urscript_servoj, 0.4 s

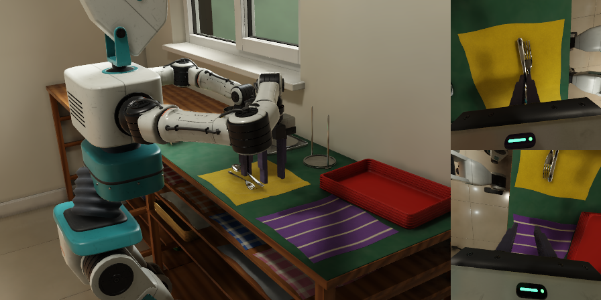R joints 102 69 -94 122 -83 94 -38, 375 -300 123, 0 0 -100, 100 1 0, 46. L joints 89 2 -96 82 90 -84 -10, 431 -57 38, 0 0 -100, -100 -1 0, 6. Torso joints 307. Base. Camera -341 -1401 702, 43 83 -35, 88 -48 -5
servoj([1.7828, 1.2097, -1.6390, 2.1207, -1.4409, 1.6424, -0.6670]) # right
rq_move(163) # right
servoj([1.5615, 0.0419, -1.6711, 1.4387, 1.5787, -1.4686, -0.1674]) # left
rq_move(243) # left
set_torso([0.307])
set_base([0.000, 0.000, 0.0000])

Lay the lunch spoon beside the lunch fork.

servoj([1.5590, 0.0713, -1.6710, 1.4759, 1.5680, -1.4550, -0.1587]) # left
rq_move(245) # left
set_base([0.000, 0.000, -0.0002])
